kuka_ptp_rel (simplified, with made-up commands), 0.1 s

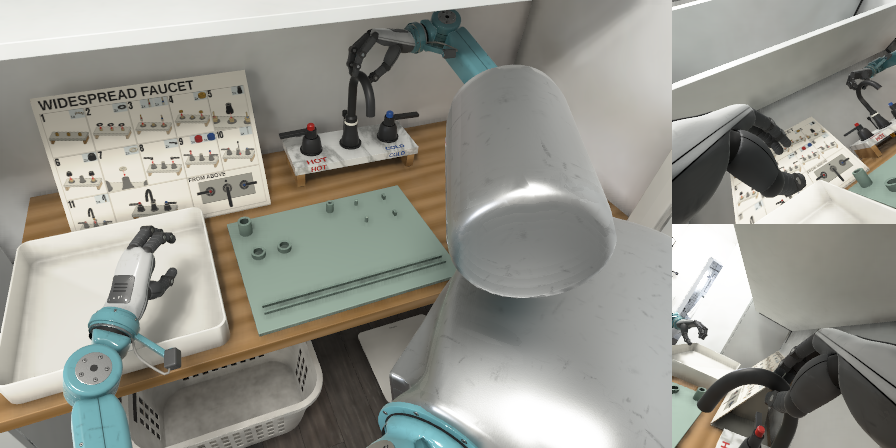R joints 80 62 -32 51 134 -85 -52, 568 -434 263, 25 67 -70, 54 50 67, 19, tips 15 27 124, 21 60 125, 5 61 125. L joints 48 42 -34 98 126 -29 -57, 588 109 148, 35 -78 -52, -37 39 -84, 40, tips 15 -19 124, 21 -75 125, 4 -74 125. Torso joints 229. Base. Camera 81 375 709, 40 -60 -69, -82 -57 2

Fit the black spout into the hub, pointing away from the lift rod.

R: PTP_REL {A1 0.26, A2 0.04, A3 0.00, A4 -0.29, A5 -0.08, A6 -0.32, A7 0.02}
R: GRIP(24.8)
R: SET_thumb({thumb_x 0.0, thumb_y -2.5, thumb_z 0.1})
R: SET_index({index_x 0.0, index_y 3.5, index_z 0.0})
R: SET_middle({middle_x 0.0, middle_y 3.1, middle_z 0.0})
L: GRIP(40.4)
